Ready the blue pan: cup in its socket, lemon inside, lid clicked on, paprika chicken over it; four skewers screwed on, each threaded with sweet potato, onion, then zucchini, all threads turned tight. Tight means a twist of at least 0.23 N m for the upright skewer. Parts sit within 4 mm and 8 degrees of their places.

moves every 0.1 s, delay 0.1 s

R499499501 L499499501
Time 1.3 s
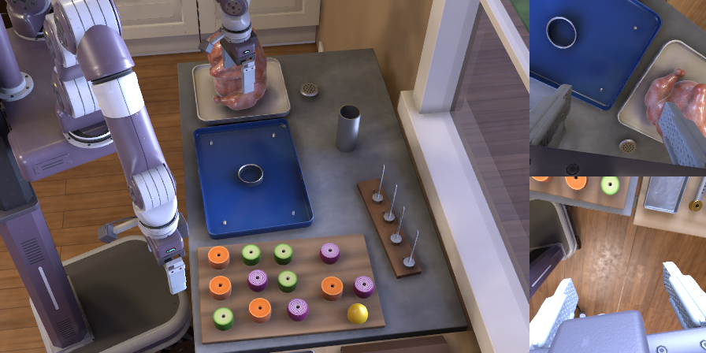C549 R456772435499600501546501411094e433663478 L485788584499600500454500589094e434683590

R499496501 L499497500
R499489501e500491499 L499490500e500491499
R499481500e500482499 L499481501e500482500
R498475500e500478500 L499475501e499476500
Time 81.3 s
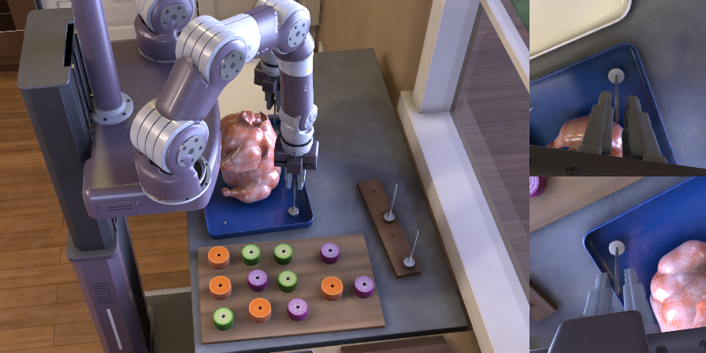C549 R518815521500600499401500512016e507689510 L508816587501600499592499460016e514689592

R500498498501460499500 L499500499501460500500
R500498498500448500500 L499499499500448500500
R499500498500445500500 L499498499500445500500
R499500499500444499500 L499499499499444500500
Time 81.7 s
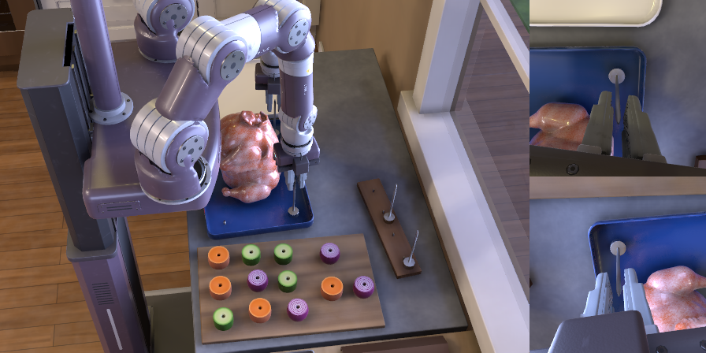C549 R519815521500600500411500455016e508689511 L508816587501600500598499517016e514689591

R499499499500445499500 L499499499499445500500
R499499499499445500500e500500500 L499499499499445500500e501500500
R499500499499444500500 L499499499500445500500
R499499499500444500500 L499499499500445500500
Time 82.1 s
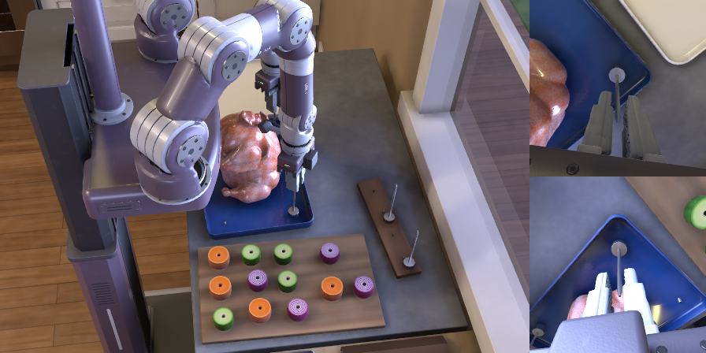C549 R518815521500600500472500404016e508689511 L507816587501600500554500584016e514689591

R499499499500445500500 L499499499499444499500
R499500498500445500500e501500501 L499499499499444499500e500501502
R499499499500444500500 L500499499499444499500
R499499499500444500500 L500499499499445500500
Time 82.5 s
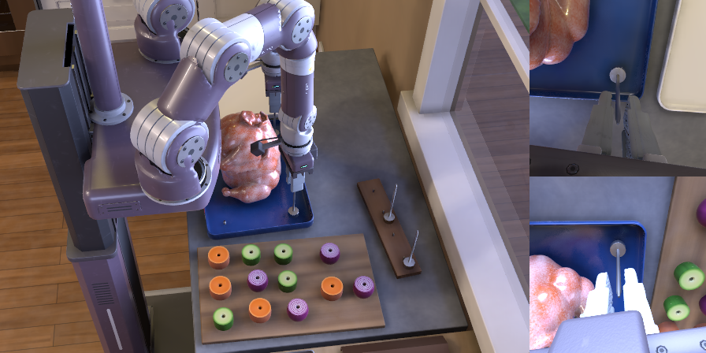C549 R519815521500600500551500414016e509688512 L507816587501600500475500597016e514689591

R499500499500444500500 L499499499499445500500
R500500499500445500500 L499499499499445500500
R500499499500444500500 L499499499499444499500
R499499499500445499500 L499499499500445499500
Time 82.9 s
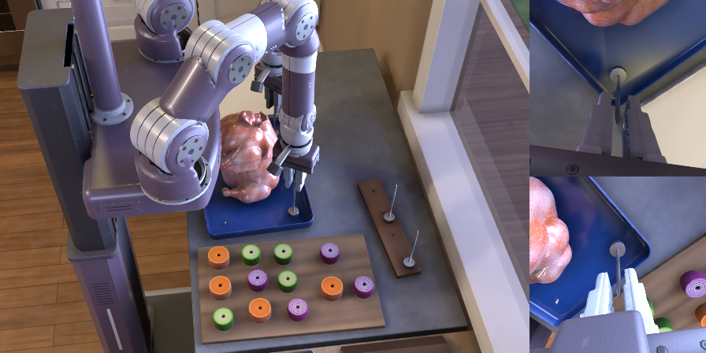C549 R519815521500600500598500481016e512688514 L508816587501600500412501548016e514689591

R499499499500445499500 L499499499500445500500
R499499499499445499500 L499499498499445500500
R499499499499446500500 L499499498499445499500
R500499500500446500500 L500500499499445499500
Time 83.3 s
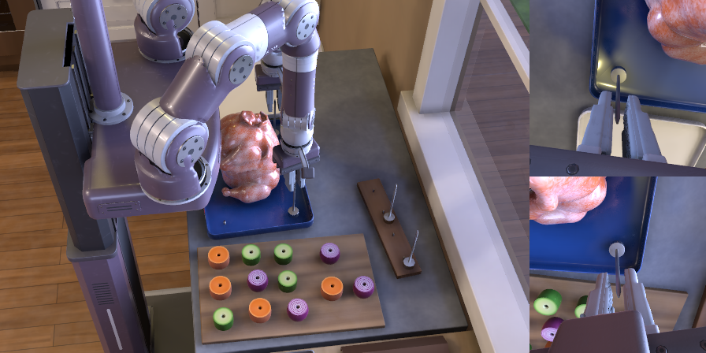C549 R519815521500600500580500560016e512688514 L507816587501600500405501468016e514689591

R499500499500445499500 L500500500499445500500
R499500499500445499500 L499499500499445500500
R499499499499446499500 L498498499500446499500
R499499498499464500500 L499499498500463499500
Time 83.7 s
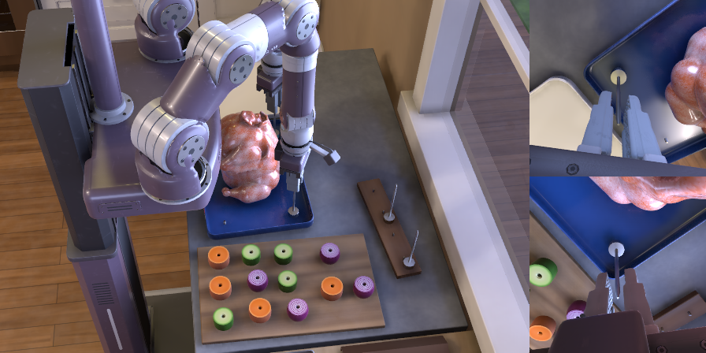C549 R519815521500600500511500599016e511688514 L507816587501600500458500409016e514689591

R499499499500486500500 L500499499500485500500
hold
hold
hold
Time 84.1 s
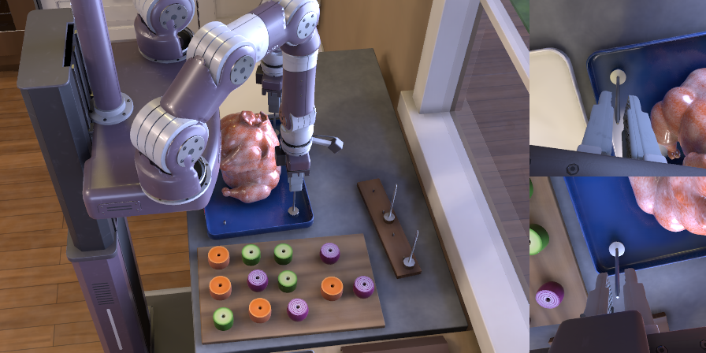C549 R519815521500600500489500599016e511688514 L508816587501600500480500402016e514689591

hold
L499499498
R499499498
hold
R499500498
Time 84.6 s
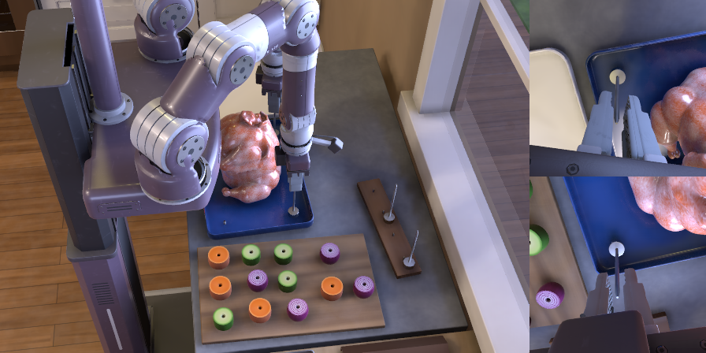C549 R519815521500600500489500599016e511688514 L508816587501600500480500402016e514689590

hold
hold
R499499499500500500484 L499499499500500500484
hold
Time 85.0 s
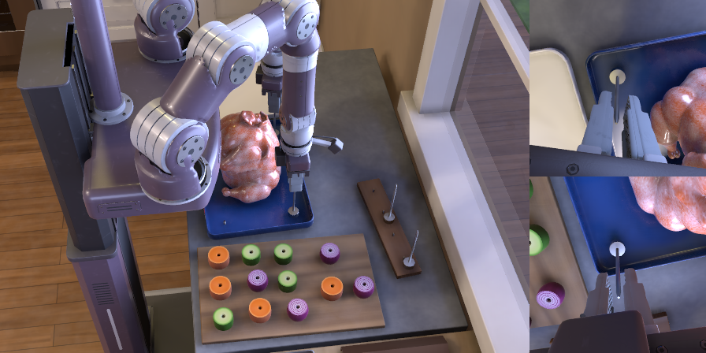C549 R519815521500600500489500599016e511688514 L508816587501600500480500402016e514689591

hold
hold
R499499499501508500500 L499499498500508500500
R499499499501529500500 L499499498500530500500
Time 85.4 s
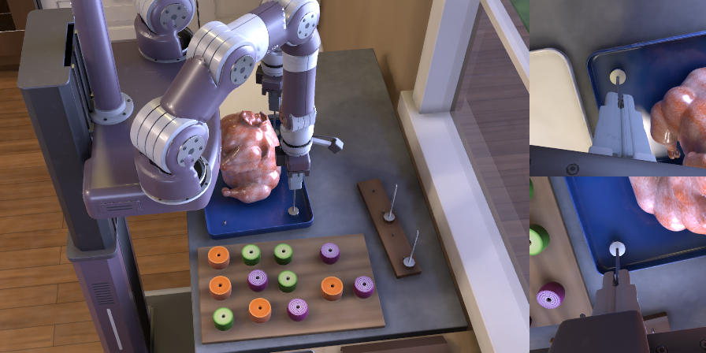C549 R519815521500600500490500600003e511688514 L508816587501600500479500402004e514689591

R499499499501548500500 L498499498501548501500
R499499499501555501500 L498499498501555501500
R499499499501555501500 L498499498501555500500
R499499499501555500500 L498499498501556500500
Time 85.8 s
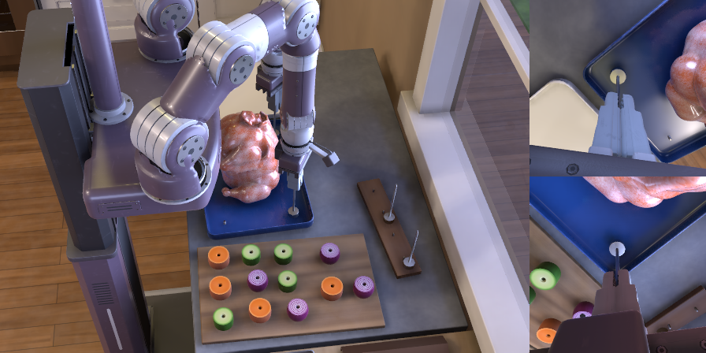C549 R519815521500600500556500583004e512688514 L508816587500600500422500438004e514689591

R499499499501554500500 L498499498501556500500
R499499499501555500500 L498499498501557500500
R499499499501555500500 L498499498501556500500
R499499499501555500500 L498499498501556500500
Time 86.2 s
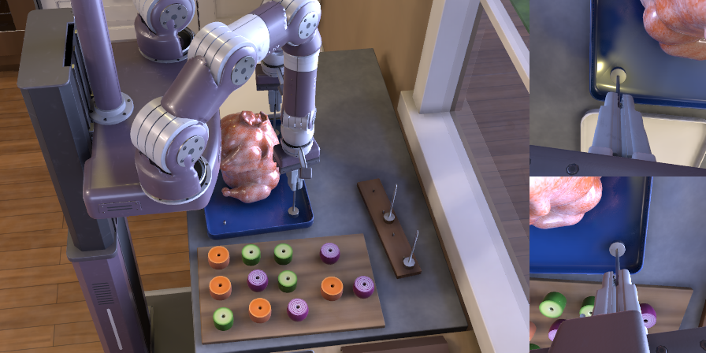C549 R519815521500600500599500515004e512688514 L507816587500600500401500515004e513689590

R499499499501554500500 L497499498501556500500
R499499499501554500500 L497499498501555500500
R499499499501553500500 L497499498500554500500
R499499499501553500500 L497499498500554501500
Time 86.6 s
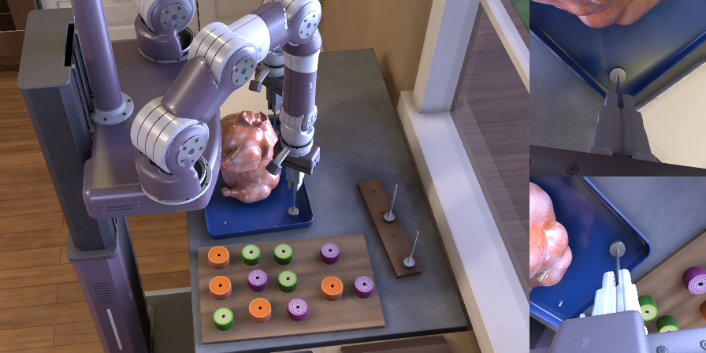C549 R519815521500600500579500439004e512688514 L507816587501600500443500582004e513689590

R499499499501554500500 L497499498501555501500
R499499499501555500500 L497499499501557501500
R499499499501555501500 L498499499500556500500e503500502
R499499499501556501500 L498499499501556501500
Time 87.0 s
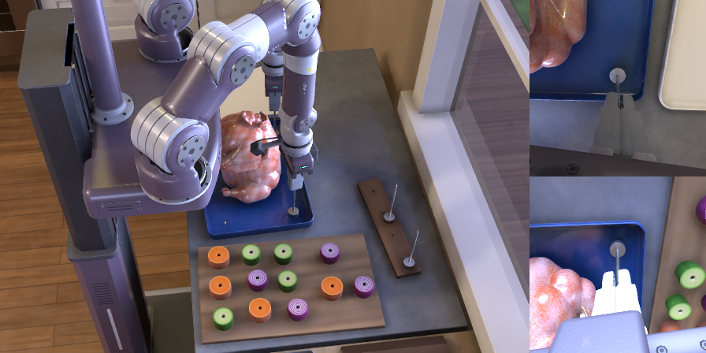C549 R519815521500600500510500401004e511688514 L507816587501600500520500598004e513689591

R499499499500555501500 L498499499501556500500
R499499499500555501500 L498499499501556500500
R499499499501555500500 L498499499501556500500
R499499498501555500500 L498499499501556500500
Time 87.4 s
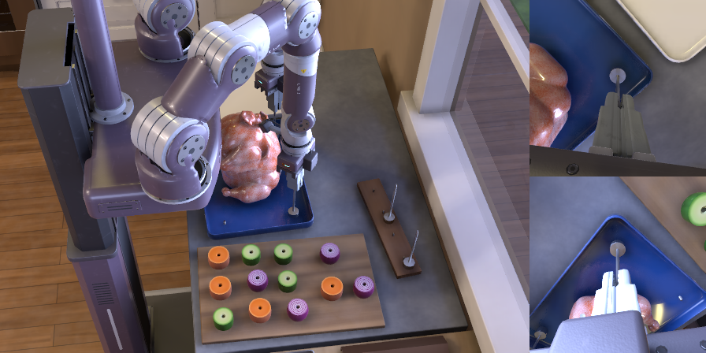C549 R519815521500600500433500426004e512688514 L507816587500600499586500552004e513689591

R499499498501555500500 L499499499501556500500
R499499498501555500500 L499499499501556500500
R499499498500548500500 L499499499501549499500
R498499498500528500500 L499499499501528499500
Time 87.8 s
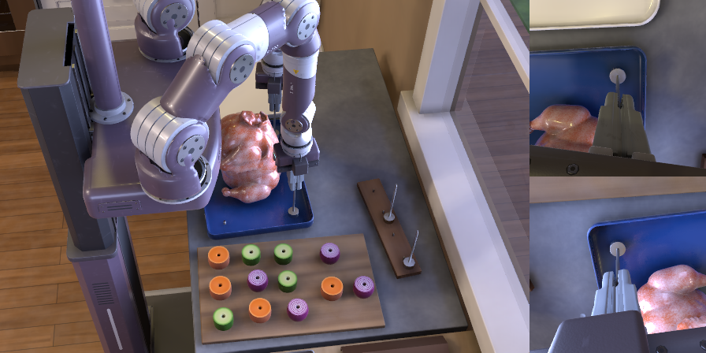C549 R519815521500600500400500497004e512688514 L507816587500600500596500473004e513689590

L499499499500509500500
hold
L499499499500500499500
hold
hold
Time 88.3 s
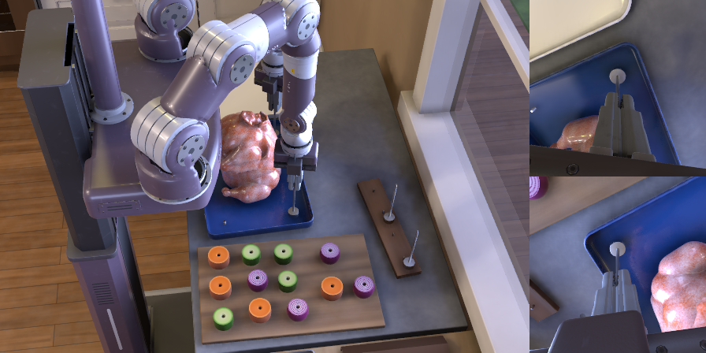C549 R519815521500600500401500513004e511688514 L507816587500600500591500458004e513689591

R499499498500499500512 L499499499500500500512
hold
hold
hold
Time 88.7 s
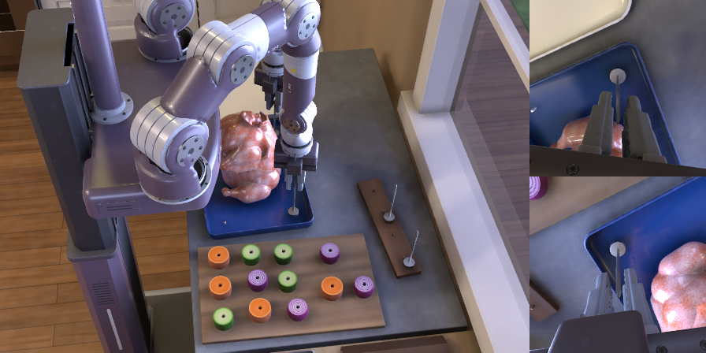C549 R519815520500600500401500513016e512688514 L507816587500600500591500458016e513689591

R499500499500493500500 L499499499501493499500
R499500499500472500500 L499499499501473499500
R498500499500453500500 L499499499500454499500
R499499499500446499500 L499499499500446500500
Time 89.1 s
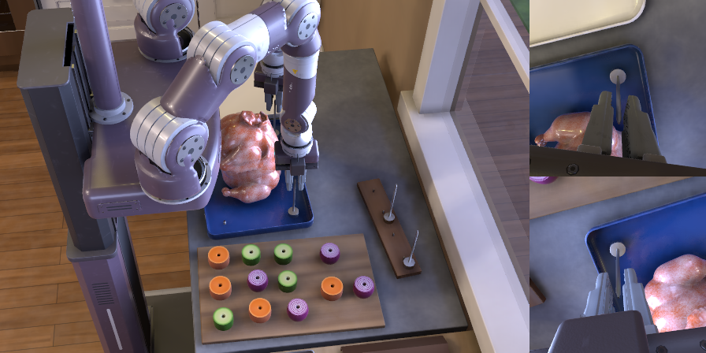C549 R518815520500600500403500475016e512688514 L507816587500600500600500493016e513689590

R499499499500445499500 L499499499500445500500
R499499499500445500500 L499499499499444499500
R499499499500445500500 L499499499499444499500
R499499499500445500500 L499499499500444500500
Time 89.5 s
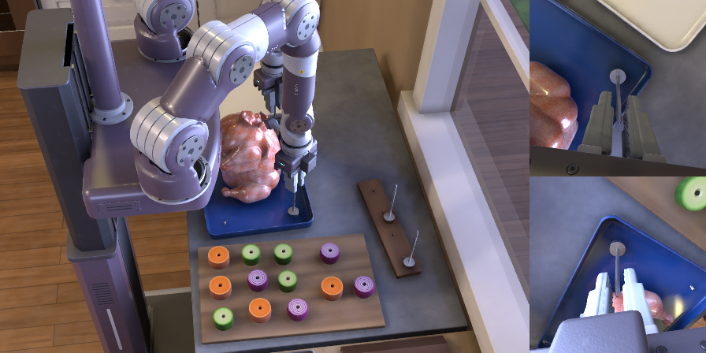C549 R518815520500600500452500412016e512688514 L507816587501600500573500569016e513689590

R499500499500445499500 L499499499500444500500
R499500498500445499500 L499499498500445499500
R499499499500445500500 L499499498499445499500
R499499499500445500500 L499499499499445500500
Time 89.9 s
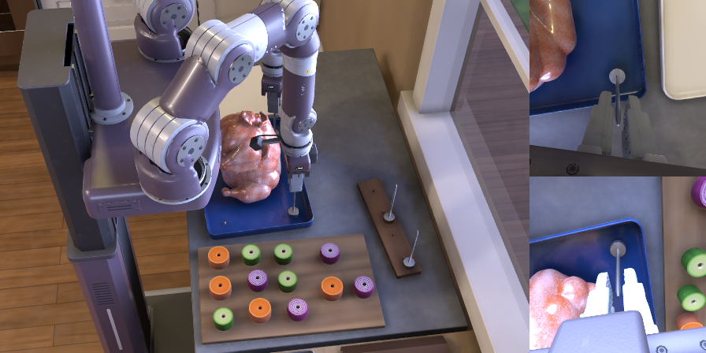C549 R518815520500600500533500405016e511688513 L507816587501600500499500600016e513689590

R500499499500445499500 L499499499499444500500
R499500498500446499500e497501497 L500499499500444500500e501500500
R499500499500446500500 L500499499500445499500
R499499499499445500500 L499499499500445499500
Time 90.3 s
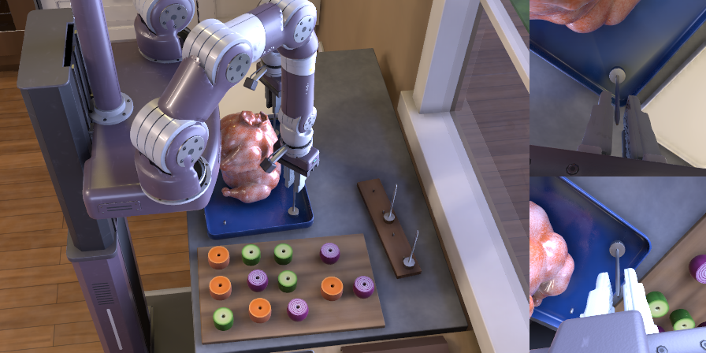C549 R518815520500600500591500459016e510689513 L507816587500600501426500567016e513689590

R499499499500445500500 L500498499499444499500
R499499499500445500500 L500499499499444500500
R500499499500446500500 L499499499500445500500
R500499499500445499500e500500500 L498499499500444500500e503501502
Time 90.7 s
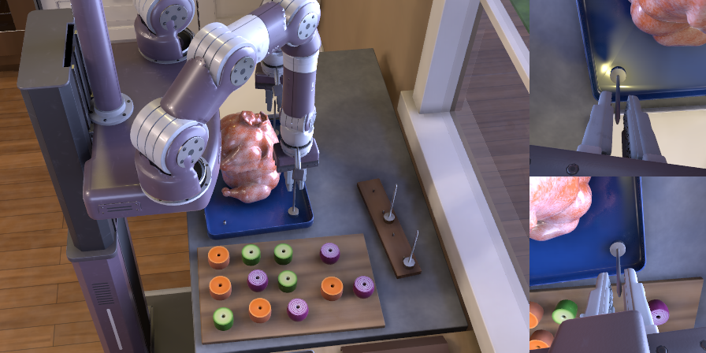C549 R519815520500600500592500539016e512688514 L507816587500600500400500491016e512689590

R499500499500445499500e499500500 L499499499500444499500
R499499499500445499500e500500501 L499499499500445499500
R499499499500445499500e501500501 L499499499500445499500
R500499499500445499500e501500501 L500499499499444499500
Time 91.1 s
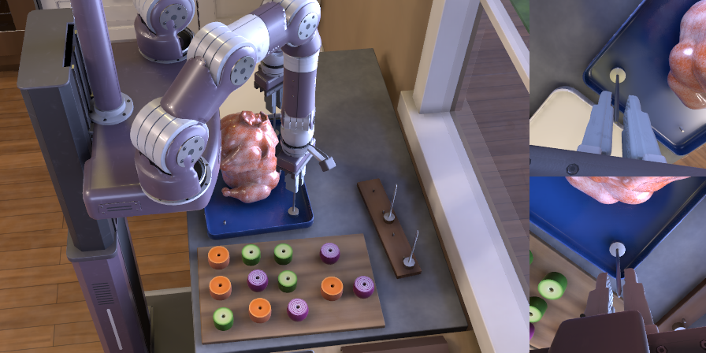C549 R519815520500600500533500594016e512688514 L507816587500600501439501421016e513689590

R500499499500452499500e501500501 L500499499499451499500
R499500499500472500500e501500501 L499499500500472500500
R498500499500491500500e483505484 L499499499501491500500
R499499499e482505483
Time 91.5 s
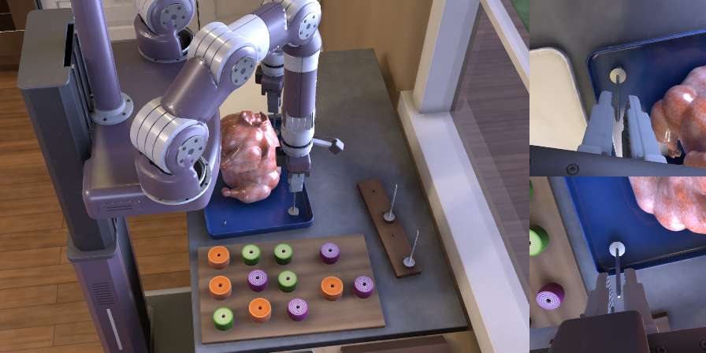C549 R519815521500600500488500599016e512688514 L507816587500600500481501402016e513689590

Re482504482 L499499499500500500500
Re482504482
Re482504483
hold
hold
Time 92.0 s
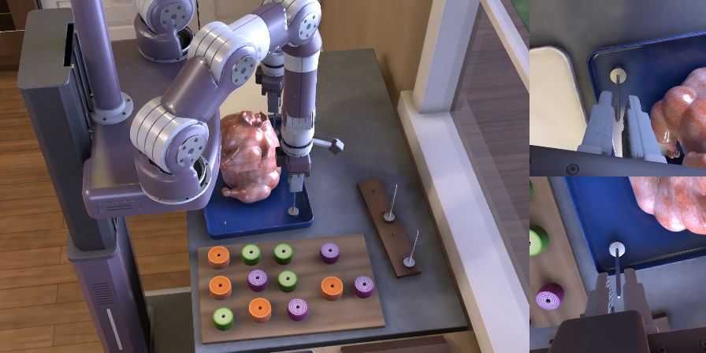C549 R519815521500600500489500599016e512688514 L507816587500600500481500402016e513689590

R499499498500500500484 L499499499500500500484
hold
R499500499
hold
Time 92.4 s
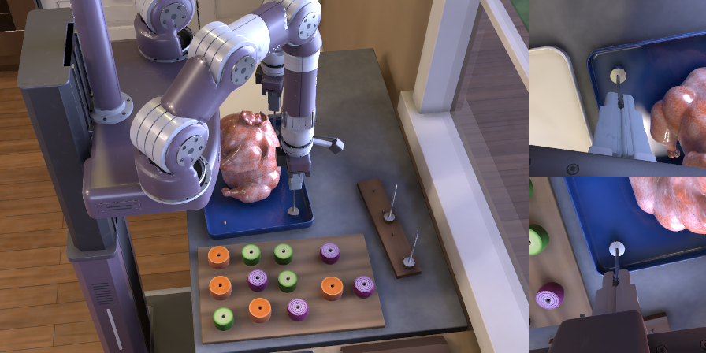C549 R519815521500600500489500599004e512688514 L507816587500600500481500402004e513689590

R499500499500507500500 L499499499501507500500
R499500499500527500500 L499499499501528500500
R499500499501546499500 L499499499500546500500
R499500499501555499500 L499499499500554500500
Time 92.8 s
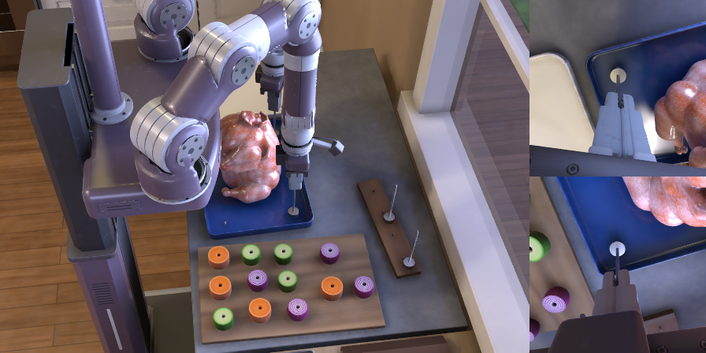C549 R519815521500600500515500599004e511688514 L507816587500600500455500411004e513689591

R499500499501555500500 L500499499501555500500
R499500499501555500500 L500499498501556500500
R499500499501555500500 L499499498501556500500
R499500499502555500500 L499499498501556500500
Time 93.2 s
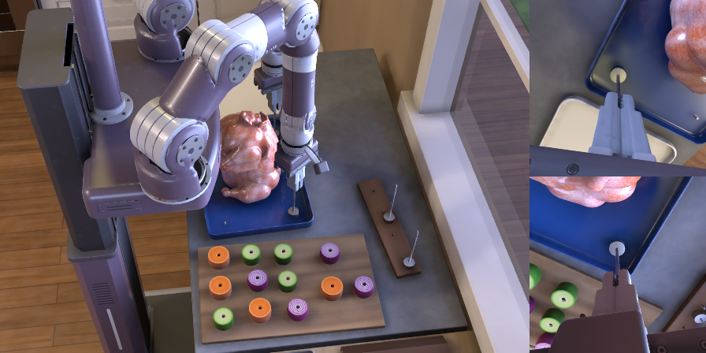C549 R519815520500600499583500556004e510688513 L507816588500600500404500472004e513689590

R499500499502555500500 L499499498500555500500
R499500499501555500500 L499499498500555500500
R499500499501555500500 L499499498500556500500
R500500499500555500500 L499499498501556500500
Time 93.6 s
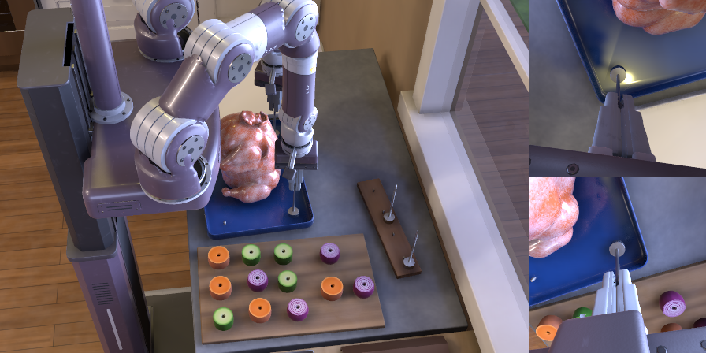C549 R519815520500600500597500477004e511688513 L508816588500600500414500551004e513689590

R500500499500555500500 L499499498501555500500
R500500499500554500500 L499499498500555500500
R500500499501554500500 L499499498500555500500e504501503
R500500499501555500500 L498499498501555501500
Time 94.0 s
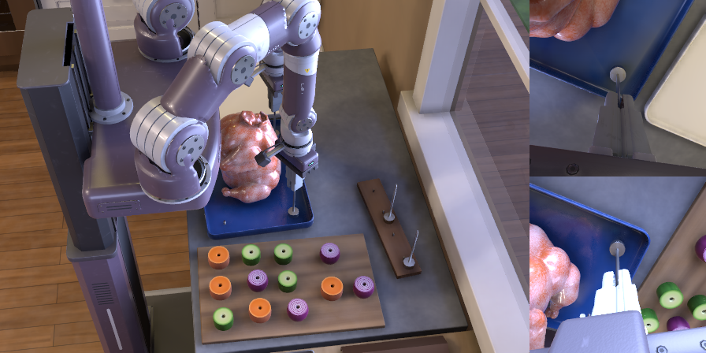C549 R519815520500600500549500413004e512688514 L508816587500600500479500598004e513689590

R500500499501555500500 L498499498501556501500
R500500498500555500500 L498499498501556501500
R500500498500555500500 L498499498501556500500
R500500498501556500500 L498499498501556500500
